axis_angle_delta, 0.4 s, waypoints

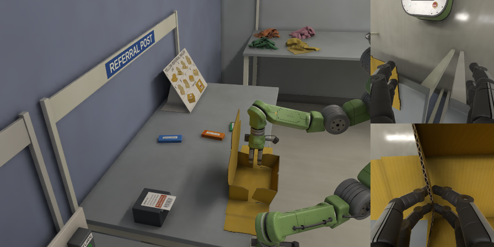R 509 -103 840, 2 0 -100, -2 100 0, 0, tips 18 -8 146, 18 6 146, -18 7 145, -18 -7 146. L 419 373 806, 5 -38 -93, -11 92 -38, 126, tips 19 74 147, 18 -74 147, -18 -74 146, -18 75 147. Base. Camera 394 1183 1763, 28 -83 -49, -96 -29 -6

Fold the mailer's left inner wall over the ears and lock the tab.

right position: -0.2 -0.1 -0.7; rotation: 0.04 1.00 0.05 0.8; thumb: 0.0 1.8 -1.0; index: 0.0 -2.4 -1.4; middle: 0.0 -2.1 -1.1; ring: 0.0 2.3 -1.2
left position: 0.0 0.1 -0.5; rotation: 0.89 -0.43 0.12 0.4; thumb: 0.0 0.0 0.0; index: 0.0 0.0 0.0; middle: 0.0 0.0 0.1; ring: 0.0 0.0 0.0
base: 0.0 0.0 0.0
